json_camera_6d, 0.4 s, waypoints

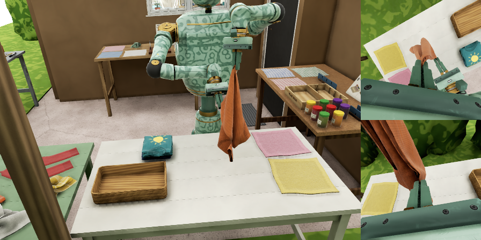R 192 -67 1312, 14 87 -48, -99 11 -10, 2. L 236 -225 1167, -2 97 24, -80 -16 57, 3. Base. Camera 1736, -5 -88 -48
{"right": {"position": [0.192, -0.067, 1.312], "rotation": [0.035, -0.485, -0.874, -0.989, 0.108, -0.100], "gripper": 0.002}, "left": {"position": [0.236, -0.225, 1.167], "rotation": [-0.595, 0.186, -0.782, -0.804, -0.156, 0.574], "gripper": 0.003}, "base": [0.000, 0.000, 0.000]}

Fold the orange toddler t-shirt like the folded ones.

{"right": {"position": [0.184, -0.091, 1.330], "rotation": [0.110, -0.366, -0.924, -0.976, 0.136, -0.170], "gripper": 0.000}, "left": {"position": [0.248, -0.225, 1.170], "rotation": [-0.789, 0.121, -0.602, -0.609, -0.279, 0.742], "gripper": 0.000}, "base": [0.000, 0.000, 0.000]}
